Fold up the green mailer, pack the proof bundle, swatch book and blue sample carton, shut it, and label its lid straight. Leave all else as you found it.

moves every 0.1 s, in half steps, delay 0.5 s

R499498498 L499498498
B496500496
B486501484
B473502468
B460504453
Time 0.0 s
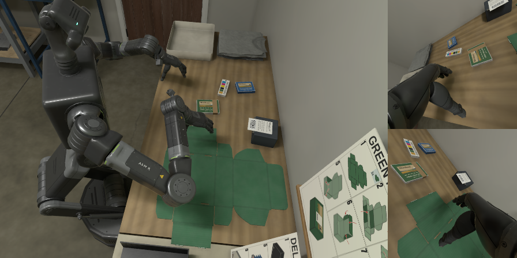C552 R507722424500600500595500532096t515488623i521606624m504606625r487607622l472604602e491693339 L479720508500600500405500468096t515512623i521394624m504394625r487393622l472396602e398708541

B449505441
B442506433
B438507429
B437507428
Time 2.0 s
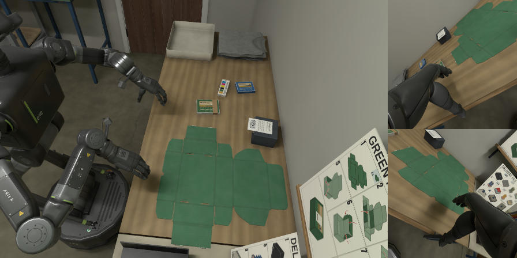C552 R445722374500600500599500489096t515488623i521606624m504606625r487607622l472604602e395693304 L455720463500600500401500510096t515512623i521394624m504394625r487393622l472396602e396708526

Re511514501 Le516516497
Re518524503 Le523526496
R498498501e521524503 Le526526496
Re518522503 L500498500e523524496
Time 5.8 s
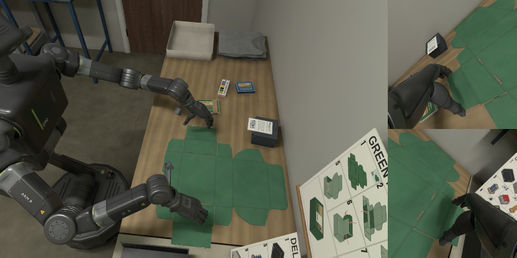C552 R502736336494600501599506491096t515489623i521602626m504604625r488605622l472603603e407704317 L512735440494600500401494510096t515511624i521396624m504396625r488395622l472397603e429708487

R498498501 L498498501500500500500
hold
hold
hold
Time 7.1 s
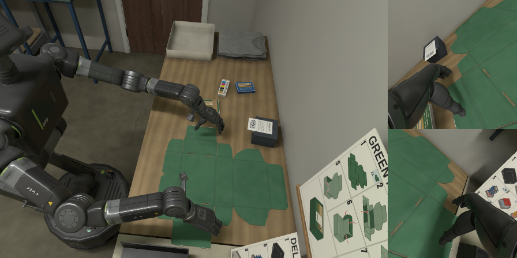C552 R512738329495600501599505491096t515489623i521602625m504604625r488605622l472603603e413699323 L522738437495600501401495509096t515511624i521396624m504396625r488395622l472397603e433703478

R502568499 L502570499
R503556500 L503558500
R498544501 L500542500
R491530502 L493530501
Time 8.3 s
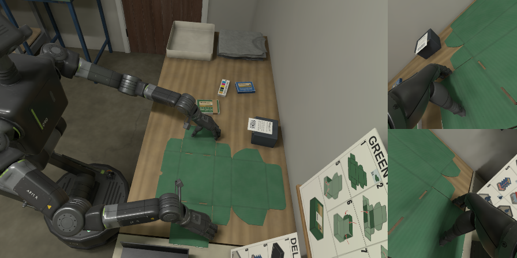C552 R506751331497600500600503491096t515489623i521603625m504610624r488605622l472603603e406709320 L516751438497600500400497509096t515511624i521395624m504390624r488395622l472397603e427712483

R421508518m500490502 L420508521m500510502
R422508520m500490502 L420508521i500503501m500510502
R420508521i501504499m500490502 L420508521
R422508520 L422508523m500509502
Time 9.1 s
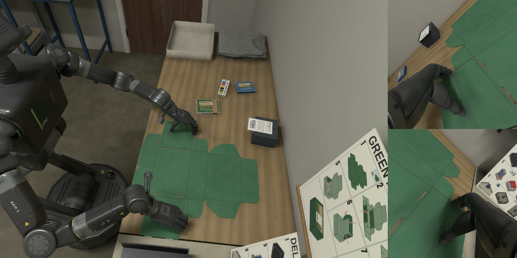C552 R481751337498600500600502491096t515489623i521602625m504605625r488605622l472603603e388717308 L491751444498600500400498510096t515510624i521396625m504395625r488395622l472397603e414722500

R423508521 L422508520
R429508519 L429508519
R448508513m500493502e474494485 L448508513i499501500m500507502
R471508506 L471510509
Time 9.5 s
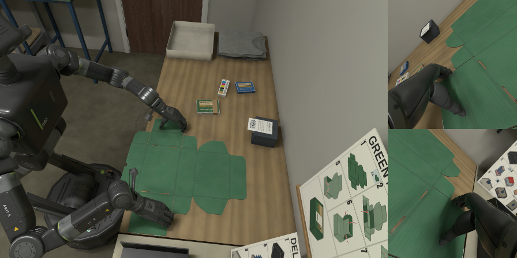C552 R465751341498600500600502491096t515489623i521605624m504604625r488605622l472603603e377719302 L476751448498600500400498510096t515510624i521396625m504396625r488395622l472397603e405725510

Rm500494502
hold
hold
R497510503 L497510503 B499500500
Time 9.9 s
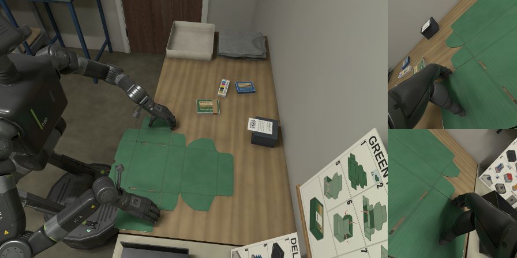C552 R454751344497600500600503491096t515489623i521604624m504603625r488605622l472603603e371719299 L465751451498600500400498509096t515510624i521396625m504397625r488395622l472397603e399725515

R501510502 L503510503i500501500 B497499501
R507510502m500494501 L510510502i501502500 B494498502
R511510504 L515510503501500507500i501503500 B491497502
R517510504500502506500 L521510503i500504501 B488496503
R518510503 L524510503i500502501 B487495503
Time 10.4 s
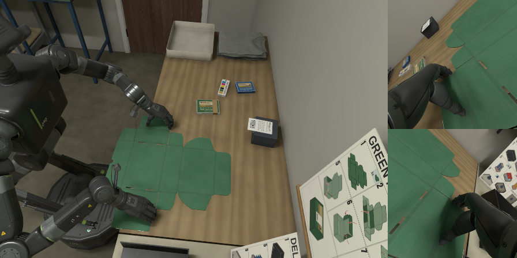C552 R453751344497600500600503491096t515489623i521604624m504604626r488605622l472603603e369718298 L463751452498600500400498510096t515510624i520397625m504395625r488395622l472397603e397725517

R521510503 L527510503500502506500i500503501 B486495503
R520510501 L525510505 B487496503
R518508503501502504500 L524510503m500508501 B488496503
R514508504 L518510503 B490496502
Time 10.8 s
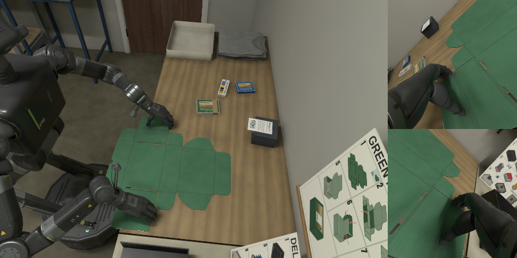C552 R453751344497600500600503491096t515489623i521604624m504604625r488605622l472603603e369719299 L463751452498600500400498509096t515510624i521399625m504395625r488395622l472397603e396725516

R510508502 L513510502i499503501 B493497502
R506508500 Li499504501
L501510502i500505501
Li500506501
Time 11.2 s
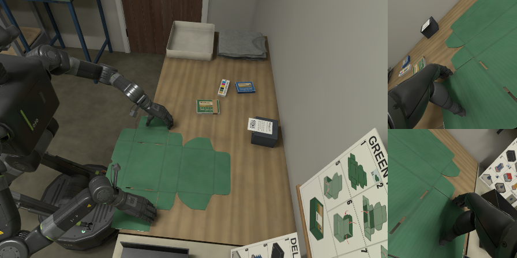C552 R452751344497600500600503491096t515489623i522605624m504605625r488605622l472603603e368719300 L462751452498600500401498510096t515510624i521400625m504395625r488395622l472397603e392724514

L497510503i500507502
Li500505501m500504501
Rm500496501 Li500505501m500503501
hold
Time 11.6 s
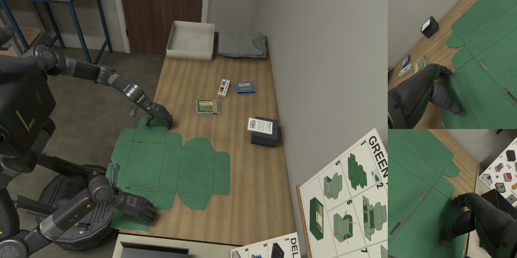C552 R452751344497600500600503491096t515489623i522605624m504604625r488605622l472603603e367720301 L462751452498600500400498509096t515510624i521401626m504397625r488395622l472397603e390724512

Li500504501m500502501
Rm500497501
Lm501501501
Li499503500
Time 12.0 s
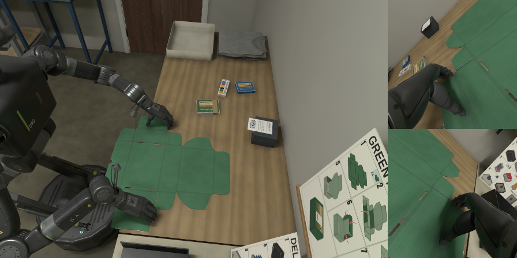C552 R453751344498600500600502491096t515489623i522605624m504603625r488605622l472603603e367720301 L463751452498600500400498509094t515510624i521405627m504399626r488395622l472397603e390724512

Rm500498501 Lm501500500
R504490499501500502500 L500492497500500500500t500494501i500499500m500503500r500503500l500501501
R513450494504498505500 L501460489500498503500t500489501i501494499m500508500r500509500l500505503
R526412488508496509500t500505501i499493501m500496500r500497500l500499501 L496430474501498504500t500486501i501493499m500511500r500512500l500508504
R543398479526492517500t500511501i499487501m500493499r500491500l500495503 L487436451502500506500t500489500m500511500r500512500l501510504
R553412475542490524500t500513501i500486501m500490499r500488500l501492504 L474470433501504504500t500490499m500511499r500512500l501509504
R560428472555490527500i500495500m500491500r500489500l501490504 L469496421501506502500t500490500i500499500m500512500r500512500l500508502
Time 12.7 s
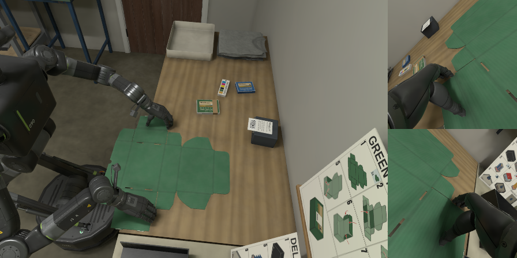C552 R453751344497600500600503491096t515489623i522605624m504603625r488605622l472603603e367720301 L463751452498600500400498509093t515510624i520407627m504398626r488395622l472397603e390724512

R559436473556490525500i500497500m500495500r500495500l500496502 L466504418500508500500t500489500i500498500m500512500r500512500l500509501
R557442474556490525500t500497499i500499500m500499500r500497500l500497501 L468506417500508500500t500495500i500503501m500501500r500497500l500499500
R558448476556492525500t500506500i500492500m500496499l500499501 L468504420499508498500t501482497i500513501m500502499r500495500l500498500
R562464480552502529500t500501500i500499500m500499500 L468504420499506498500t500499500i500503500m500502500r500504500l500505500
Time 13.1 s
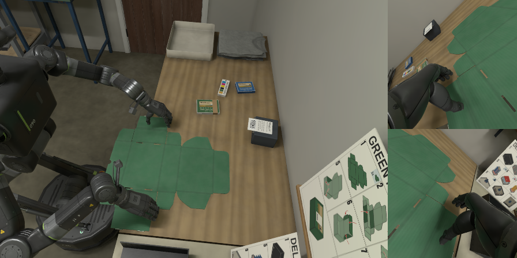C552 R457739343492600506599508494090t515493624i521598625m504599626r488601622l472601604e374715300 L462742447496600500400496508078t515496625i521399626m504408626r488407622l472405607e395722508

R565486486546516532500t500510500i500497500m500498500 L468504420499506498500t499500500i500505499r500505500l500507500
R563512496536530535500t500498499i500503500m500501500 L468506420500506500500t499506501i500505498r500505500e514508443
R554528501524538534500m500501500 L468506420500508500500i500509499r500503500l500504500
R534526502511528525500 L468506420i500510500l500503500
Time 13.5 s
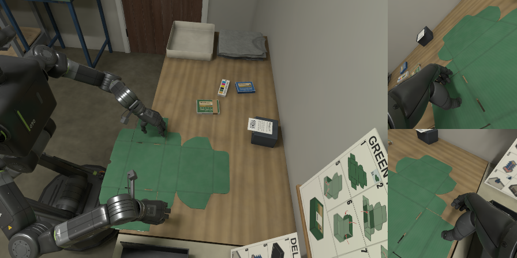C552 R468726339474588539597525507073t515503625i521590625m504590625r488591622l472594607e386708304 L456742432495600501401495513060t515485625i521399626m504421625r488419622l473414609e399725498

Rt500498500 L468504420499506498500i500511500e510504438
L466504421499506498500t501487498i500506500m500504499e519488449
L467504422499508498500t502473493i500511499m500508498e522484452
L469508424500508500500t500502500i500503500m499500500e514490449
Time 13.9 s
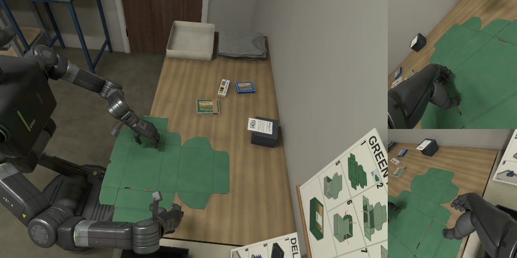C552 R479722337463565566591541511064t515509625i521587626m504588625r488590622l473590609e400697314 L451743417496600501401496517051t515482624i521409626m504423625r488420622l472418609e401728487

L474512433i500501500m500497501e502500448
L481518456500504500500m500495501
L490524479
L495528497
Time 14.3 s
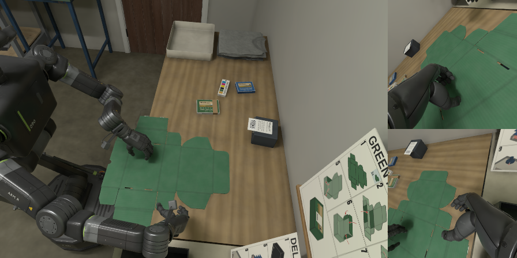C552 R484725337464557574586550503070t515504624i521589626m504589625r488590622l473590609e404693318 L445745402497600501402496521043t515481624i521421625m504424625r488423622l473421609e403728476

L497526500497500497500
L494516502497500487500
L493512504497500479500
L490512504499500472500
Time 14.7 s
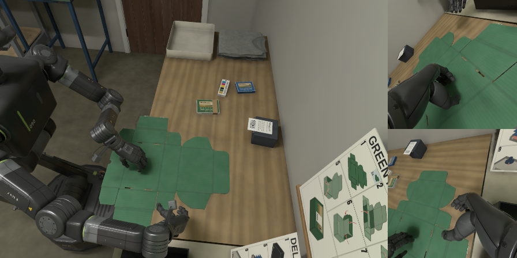C552 R484725337464558573586550502070t515504624i521589626m504589625r488590622l473590609e404693318 L440747389497600501403496524041t515480624i521424625m504424625r488423622l473421609e405727467

L491512502499500469500
L491512502499500469500
L493512504498500470500i501498501
L493512504499500469500
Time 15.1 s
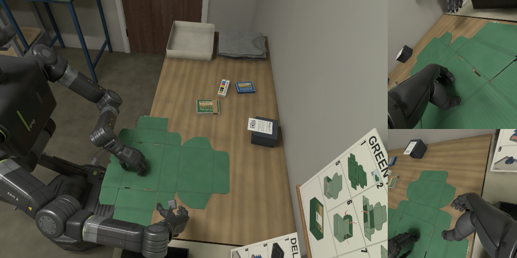C552 R484725337464558573586550502070t515504624i521589626m504589625r488590622l473590609e404693318 L440751388500600500403500525043t515482624i521425625m504424625r488423622l473421609e403728468

L494512505499500472500t501500501i501497501m500499501e492508515
L495512504500500482500
Lt501501501
hold
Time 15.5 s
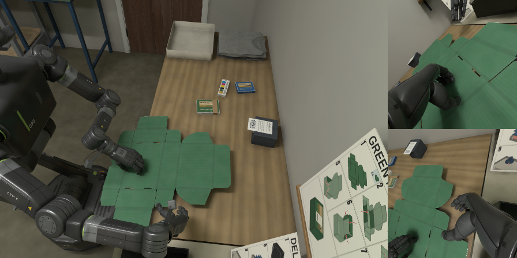C552 R484725337464558573586550502070t515504624i521589626m504589625r488590622l473590609e404693318 L439751388522598499405521525043t514483624i521425625m504424625r488423622l473421609e400731472

Li500497500m500501499
hold
Lt501502500m500501500
Li501497500
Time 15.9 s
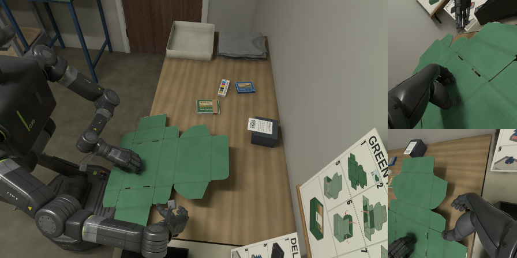C552 R484725337464558573586550502070t515504624i521589626m504589625r488590622l473590609e404693318 L438751388536593497410536524043t515482624i521425626m504423626r488423622l473421609e399732473

R501500502
Li501496501
Lt502503500i500497501m500499500
hold
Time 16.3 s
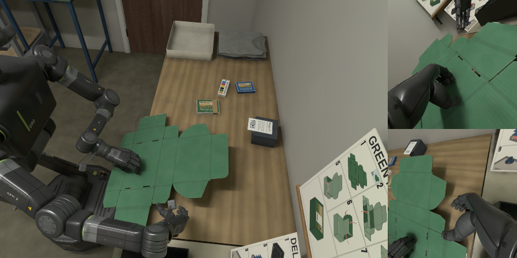C552 R484725337464558573586550502070t515504624i521589626m504589625r488590622l473590609e404693318 L438751388537593497410536524043t515482625i521424625m504424625r488423622l473421609e399732473

hold
R501502504
R506520519502502499500
R509542537504502499500
R507552554513506500500
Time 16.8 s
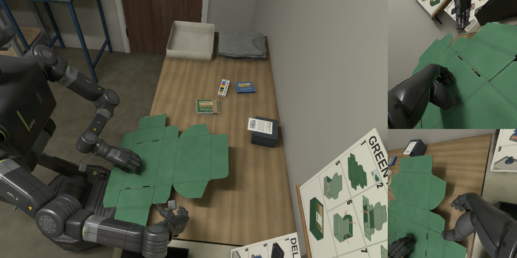C552 R484725337464558573586550502070t515504624i521589626m504589625r488590622l473590609e404693318 L438751388537593497410536524043t514482624i521424625m504424625r488423622l473421609e399732473

R504546560520510501500 Lt503504501i500497500
R499536567527514501500
R498524571530514501500
R495512571531510499500
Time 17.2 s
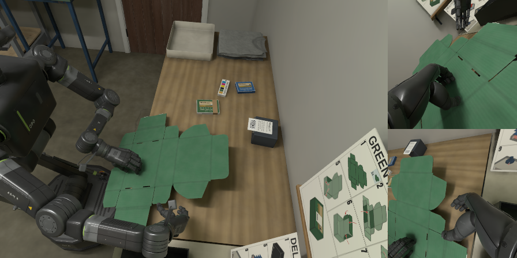C552 R484727339465558574587550502070t515504624i521589626m504589625r488590622l473590609e404695320 L438751388537593497410536525044t514482624i521424626m504423625r488423622l473421609e399732474

R495504562530508501500 L503508503501498502500
R497500542 L505508503502498511500
R497498518 L508508503503500521500m500501500
R497494505 L508508503503500531500
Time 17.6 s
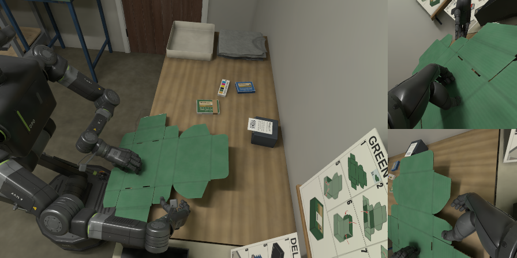C552 R486735348469549581587550503070t515504624i521589626m504589625r488590622l473590609e402703322 L438751388537593497410536525044t515482624i521424625m504423625r488423622l473421609e399732474

L508508503503500534500
R497496503 L508510503503498534500t501501500
R497496503499498498500 L508510503503500534500t499499500
R497494503 L507514505506500534500t498498499i500496501m500500501
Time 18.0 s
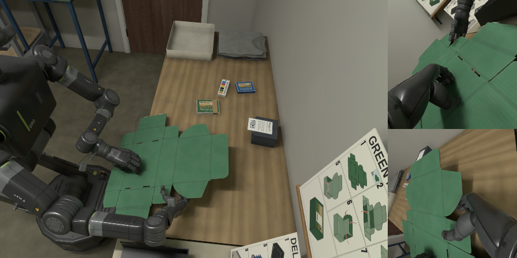C552 R485736360473534590587550507070t515504624i521589626m504589625r488590622l473590609e399712325 L438751388535594497409535524045t515483625i521424625m504423625r488423622l473421609e399732473

R493492501499496498500 L505516503506500534500t498498499m500499501e514488485
R476474500502490490500i501500500 L503518503504500526500i500495501
R457458500506482479500 L500520506503500516500
R443456499508478464500 Li501493502m500497502
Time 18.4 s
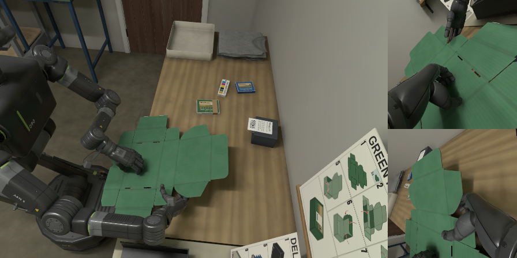C552 R484736361474533590587550507070t515504624i521589625m504589625r488590622l473590609e398713325 L439751388515599498404515525046t517485625i521425625m504424625r488423622l473421609e401730470

R440468501508474454500 Li501492502
R439482500507474447500i500494500e448542479 Li501491502m500495502
R442490503507474444500i500492501
R442500503506474442500i500490501 Li501490501m501495502
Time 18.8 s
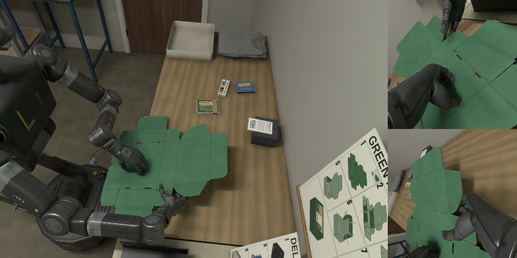C552 R482733361471534590588546511072t515504624i521592625m504589625r488590622l473590609e396715323 L440750388500600499403500525042t515483624i521426625m504426624r488423622l473421609e404728468

R446506505503472442500i500490501 L497522505m501495502
R447512503500472442500
R451514505497472444500i501494500 Li501491501m500495502
R453520506495470446500 Li501491501
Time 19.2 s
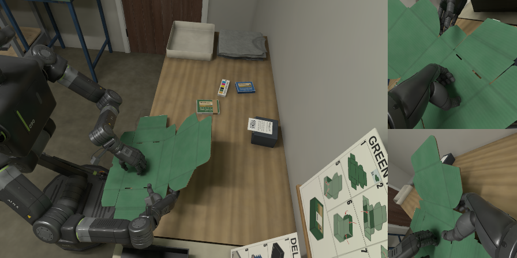C552 R473728360469538587594523524074t515504624i521595625m504589625r488590622l473590609e389720320 L440749388500600499403500525042t515483624i521426625m504426625r488423622l473421609e404728468

R461518507494472453500 Li501491501
R487506503498488486500
R516492500504510520500i501499501
R538482499507524544500i501500501
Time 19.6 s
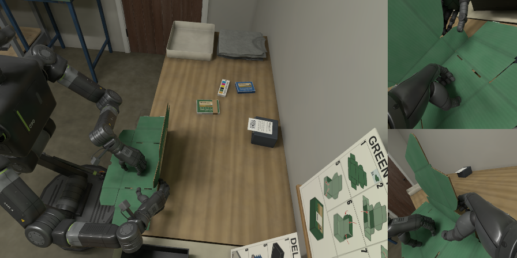C552 R461730360472550582589483541070t515504624i520588625m504589625r488590622l473590609e379729320 L440750388499600499403499525044t515483624i521424625m504424625r488423622l473421609e403728468

R544480499505526551500i500501501 Lm500497501
R550478499502526554500i500501500
R550480499500524555500i500501500 Li501493500m500498501
R551484501499524551500
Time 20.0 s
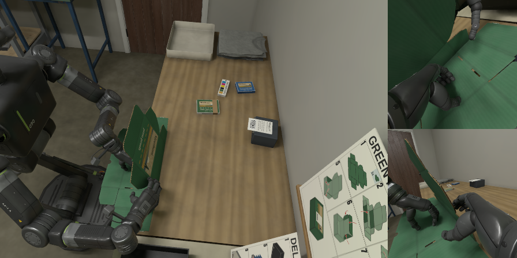C552 R455732360474559577577465553069t515504624i521585625m504589625r488590622l473590609e377730320 L440750388499600500403499525045t515483624i521423626m504423626r488423622l473421609e403728468

R551492501497522548500
R552500502494522545500i500500499
R551506501493520543500
R551510501494520542500 Li500494501
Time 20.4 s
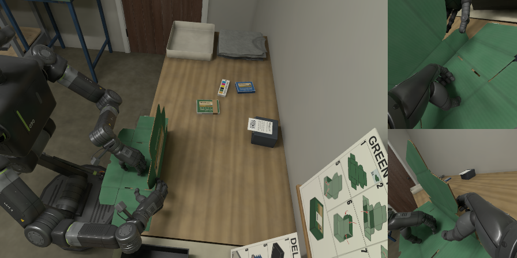C552 R464728360470546584592493538070t515504624i521588626m504589625r488590622l473590609e383725319 L440750388499600500403499525045t515483624i521423626m504423626r488423622l473421609e403728468

R548510501494518539500i500501500
R534506502494512526500
Lm500498501
R503500500498502501500 Li500494500
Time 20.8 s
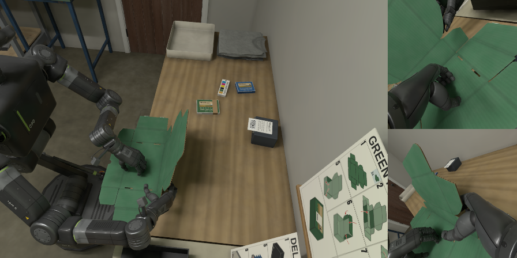C552 R472727360468538587595520526070t515504624i521588626m504589625r488590622l473590609e389720320 L440751388499600500403499525045t515483624i521423625m504423625r488423622l473421609e403728468

hold
hold
L504482523t500506500i500488500m500491501r500494500l500494500
L510452545503504503500t500511500i500481499m500484501r500488500l500489500
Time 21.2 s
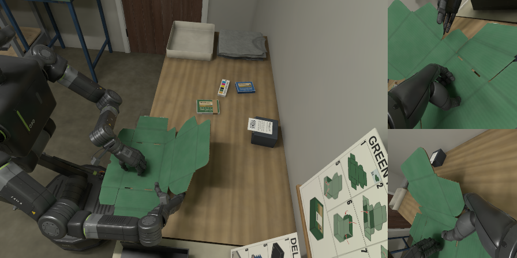C552 R481728360469533589588544514071t515504624i521590625m504589625r488590622l473590609e397712323 L440751388499600499403499525045t515483624i521423626m504423625r488423622l473421609e403728468

L522448581501508502500t500516501i500479499m500478500r500484500l500486498
L525470608500512500500t500518500m500484499r500483500l500487496
L529492628500512500500i500495500m500492499l500491496
R495496504 L530498630499512498500i500501501e477482626
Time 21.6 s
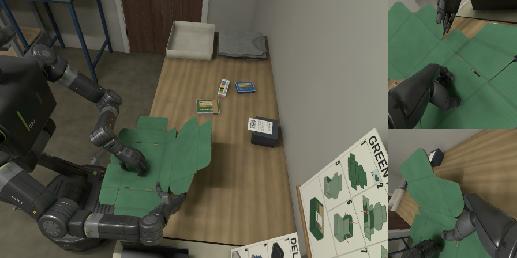C552 R481728360469533589589544514071t515504624i521590625m504589625r488590622l473590609e397712323 L440751388499600499403499525045t515483624i521423625m504423625r488423622l473421609e403728468

L530500627499514498500t500502500e471474626
L533500627499514498500
L532500626500514500500
Ri500499501 L532500629499512498500
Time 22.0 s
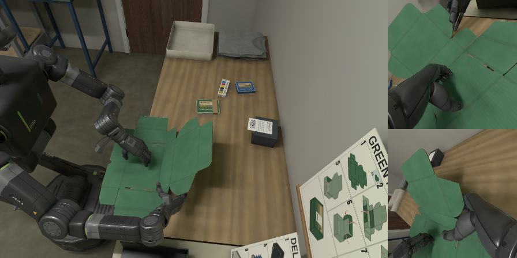C552 R482729360469533589589544514071t515504624i521590625m504589625r488590622l473590609e397713323 L444744403498600501405498530087t515502625i521399625m504401626r488404622l473405607e404726484

L532500629500512497500
L530502627500512497500
L528508608499512498500
Ri499500500 L522518587500510500500
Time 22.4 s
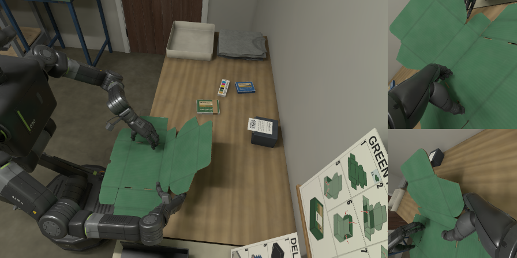C552 R481728360469533589589544514071t515504624i521590625m504589625r488590622l473590609e397713322 L449744424498600500407498537091t515506624i521400626m504400625r488401622l473403606e399722502

L513530552
Ri500500499 L504536523
Ri500500499 L498540504
L496538498
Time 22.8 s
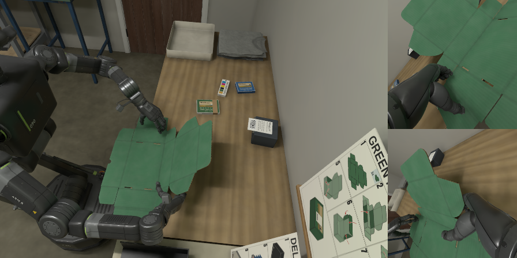C552 R481728360469533589589544514070t515504624i521589626m504589625r488590622l473590609e397713322 L456745450500600500411500546090t515506624i521400626m504400625r488401622l473403606e388713524

L496528498500500500500
hold
Ri501500500
L494526502
